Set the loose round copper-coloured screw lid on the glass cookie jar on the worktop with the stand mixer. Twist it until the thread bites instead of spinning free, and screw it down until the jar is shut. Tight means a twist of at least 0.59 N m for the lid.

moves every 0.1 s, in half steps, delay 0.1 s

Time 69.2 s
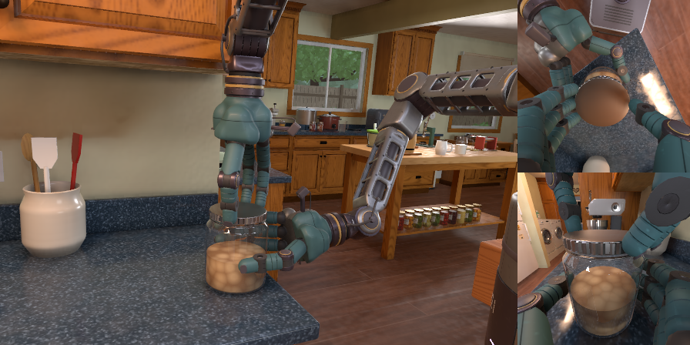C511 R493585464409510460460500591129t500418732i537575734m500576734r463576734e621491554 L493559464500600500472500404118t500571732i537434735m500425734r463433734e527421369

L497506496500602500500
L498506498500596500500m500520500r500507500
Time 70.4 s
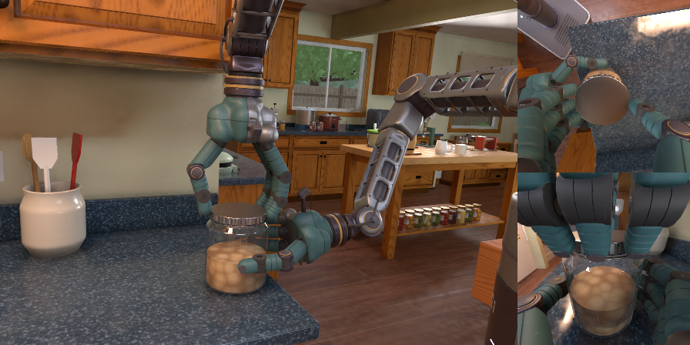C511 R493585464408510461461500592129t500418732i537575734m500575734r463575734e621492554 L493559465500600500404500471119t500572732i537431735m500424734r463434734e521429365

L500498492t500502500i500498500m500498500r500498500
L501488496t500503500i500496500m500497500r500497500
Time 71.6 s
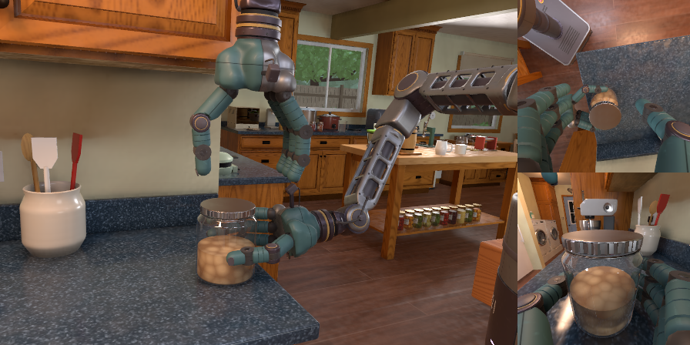C511 R486585476408510463463500593129t500417732i537574735m500574734r463574734e620490554 L498531443498600502404499472145t500587732i537415735m500414735r463414735e534409341

R450498584500512500500 L507488472
R449498582500514500500e493510497 L504496489
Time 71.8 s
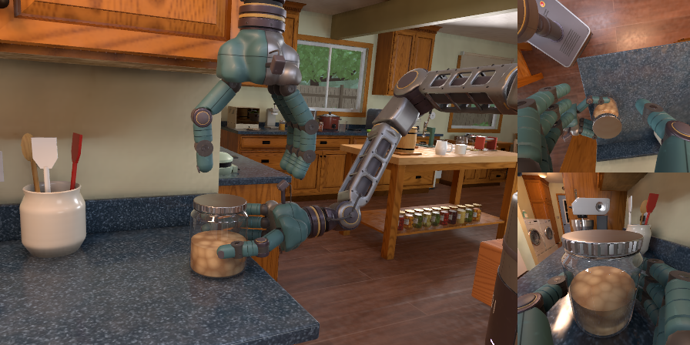C511 R480585484406510466466500594129t500417732i537574735m500574734r463574734e620489554 L499529437498600502404499472145t500587732i537415735m500414735r463415735e537406336

R449498582502514500500e493510497
R451498579500514500500e489510496
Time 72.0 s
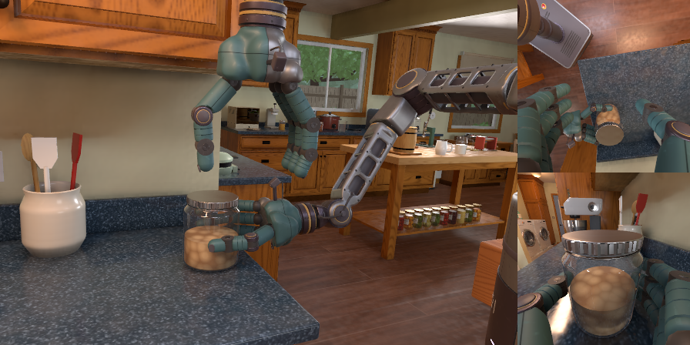C511 R475585493405510470470500595129t500417732i537574735m500574734r463574734e619489554 L500528436499600501404499472145t500587732i537415735m500414735r463415735e537406335

R453496579500514500500e489510496
R453496579502514500500
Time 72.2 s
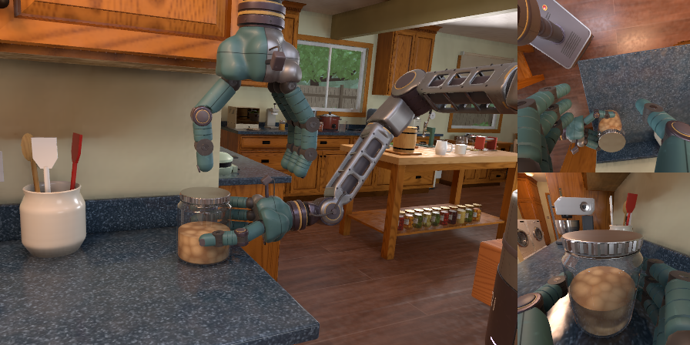C511 R469585501404510473473500596129t500417732i537574735m500574734r463574734e618490553 L500529436500600501404500472145t500587732i537415735m500414735r463415735e537406336

R454496575500512500500
R457496570500512500500
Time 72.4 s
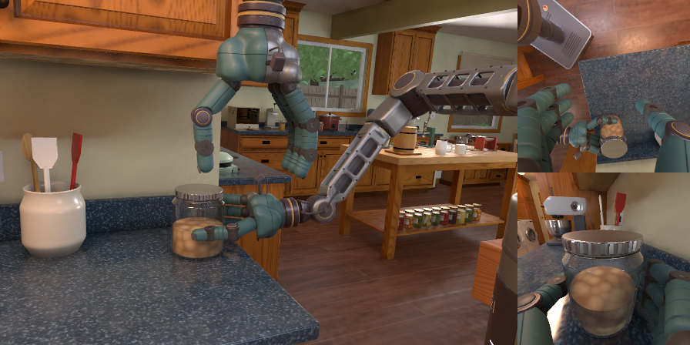C511 R464585510403510477477500597129t500417732i537574735m500574734r463574734e617490553 L500529436500600500404500472145t500587732i537415735m500414735r463415735e537407336

R464496556500512500500
R475496538t500518500i500492500m500492500r500492500
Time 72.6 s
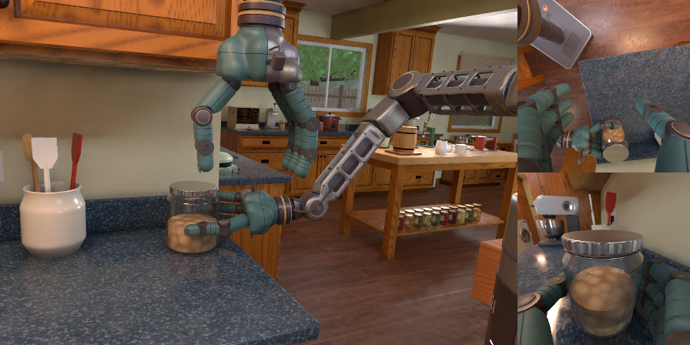C511 R459585517403510480480500598129t500417732i537574735m500574734r463574734e615491552 L500528436500600500404500472145t500587732i537415735m500414735r463415735e537406336

R488496521t500506500i500497500m500497500r500497500
R498496509502504500500t500499500i500501500m500501500r500501500
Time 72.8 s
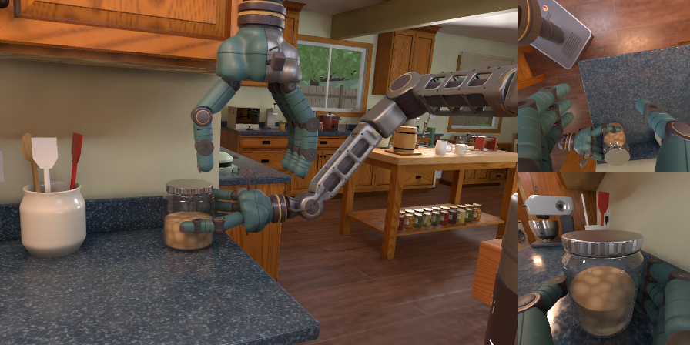C511 R456585521402510482482500598129t500417732i537574735m500574734r463574734e614492552 L500529436500600500404500472145t500587732i537415735m500414735r463415735e537406336

R504496499t500499500i500502500m500502500r500502500
Rt500499500i500503500m500502500r500502500
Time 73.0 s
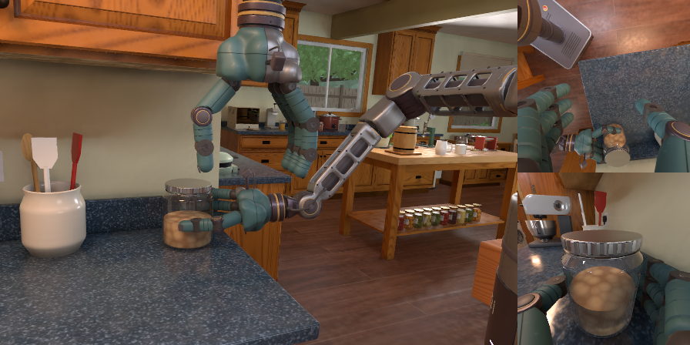C511 R456585523402510483483500599131t500415731i537574735m500575734r463575734e614492552 L500529436500600500404500472145t500587732i537415735m500414735r463415735e537406336

Rt500499500i500503500m500503500r500503500
R510494498t500496500i500506500m500506500r500506500
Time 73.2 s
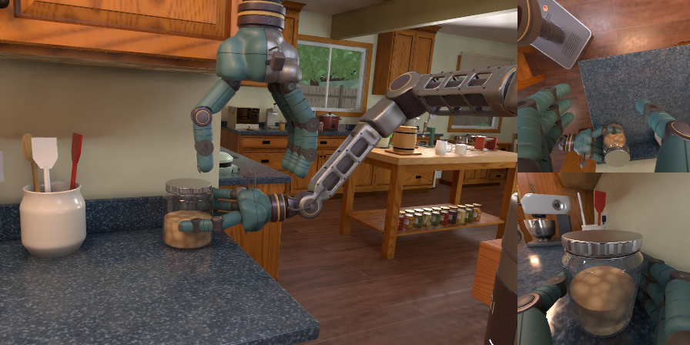C511 R456585523402510484484500599133t500415731i537576735m500576735r463576734e614491552 L500529436500600500404500472145t500587732i537415735m500414735r463415735e537406336

R535492503t500489500i500511500m500511500r500511500
R565488507t500486500i500515500m500515500r500515500
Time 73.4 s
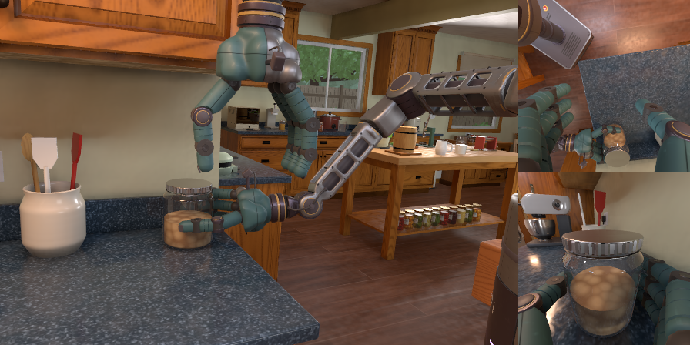C511 R457585523402510484484500599136t500414732i537578735m500578735r463578735e615491552 L500529436500600500404500472145t500587732i537415735m500414735r463415735e537406336

R590482510t500490500i500512500m500512500r500512500
R600474510
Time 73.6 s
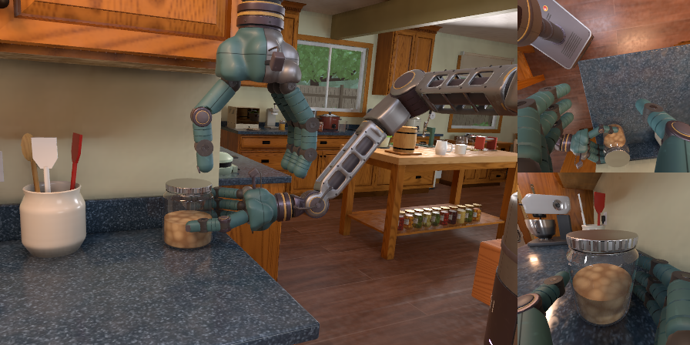C511 R463585524402511485484500599152t500406732i537587735m500587735r463587735e619489554 L500529436500600500404500472145t500587732i537415735m500414735r463415735e537406336

R600466512t500499500e573460518
R590462510t500501500
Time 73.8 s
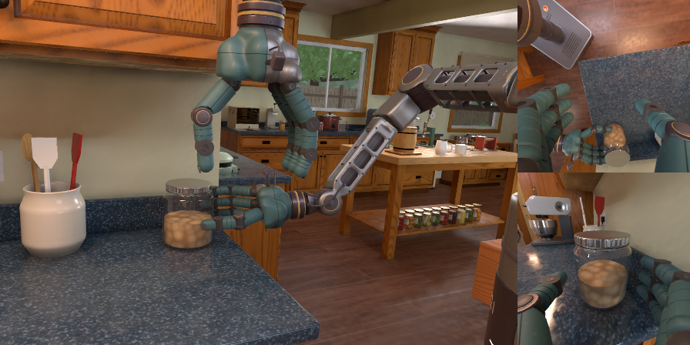C511 R473582526402511485485499599162t500402732i537593735m500593735r463593735e626484556 L500529436500600500404500472145t500587732i537415735m500414735r463415735e537406336

R569466507
R546472503t500501500
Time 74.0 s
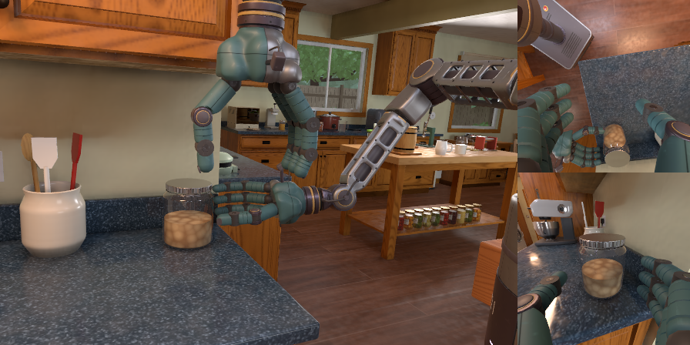C511 R483579527402511485485500599162t500403732i537593735m500593735r463593735e634479557 L500529436500600500404500472145t500587732i537415735m500414735r463415735e537407336

R522482500
hold
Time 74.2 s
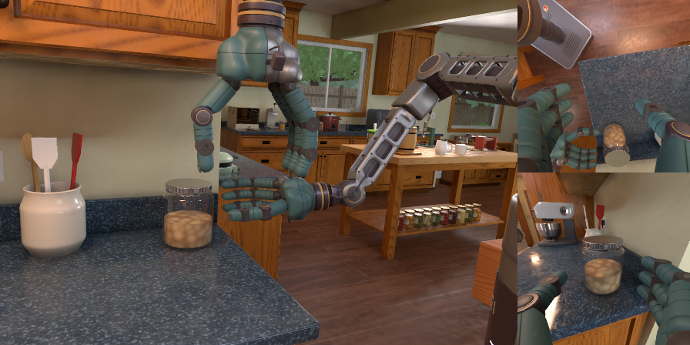C511 R488576528402511485485499599162t500403732i537593735m500593735r463593735e638475557 L500528436500600500404500472145t500587732i537415735m500414735r463415735e537407336

L501496496
hold
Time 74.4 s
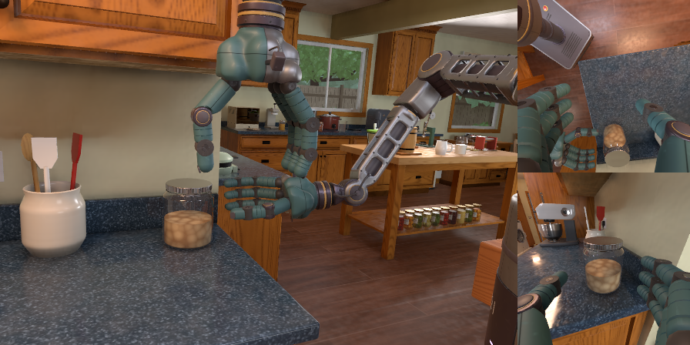C511 R489576528402511484484500599162t500403732i537593735m500593735r463593735e638475558 L500529436500600500404500472145t500587732i537415735m500414735r463415735e537407336

hold
hold
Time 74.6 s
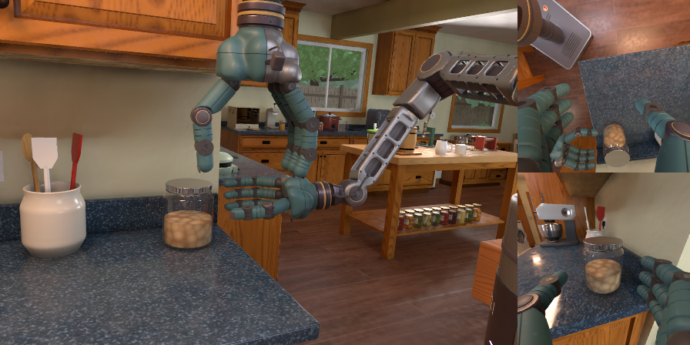C511 R489576528402510484484500599162t500403732i537593735m500593735r463593735e638475558 L500529436500600500404500472145t500587732i537415735m500414735r463415735e537407336

R501496496
hold
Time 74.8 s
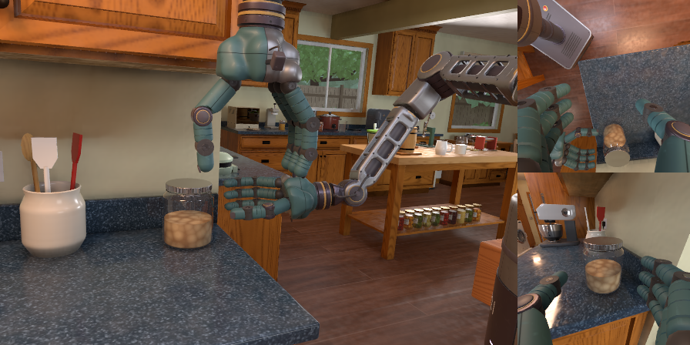C511 R489576528402510484484500599162t500403732i537593735m500593735r463593735e638475558 L500528436500600500404500472145t500587732i537415735m500414735r463415735e537407336

R501496496
hold
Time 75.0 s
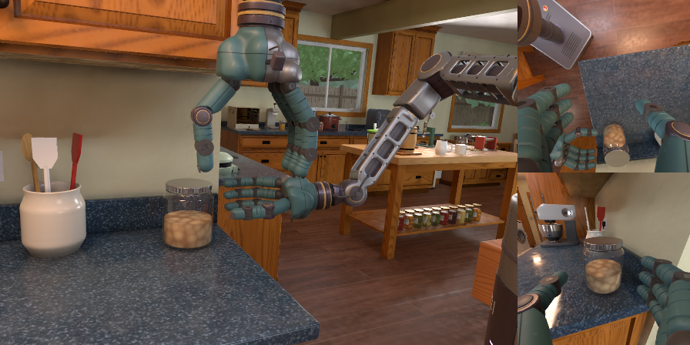C511 R489576528402510484484500599162t500403732i537593735m500593735r463593735e638475558 L500528436500600500404500472145t500587732i537415735m500414735r463415735e537407336

hold
hold
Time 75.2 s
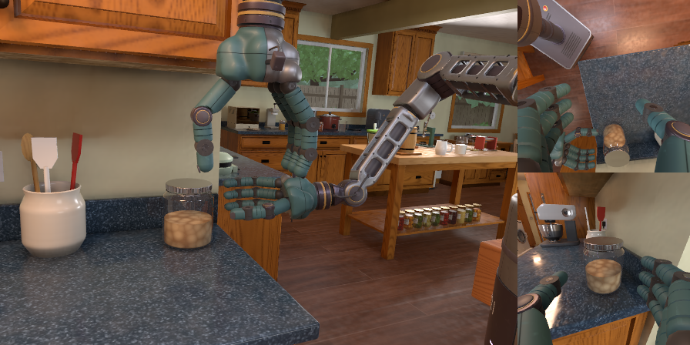C511 R489576528402510484484500599162t500403732i537593735m500593735r463593735e638475558 L500528436500600500404500472145t500587732i537415735m500414735r463415735e537407336

done
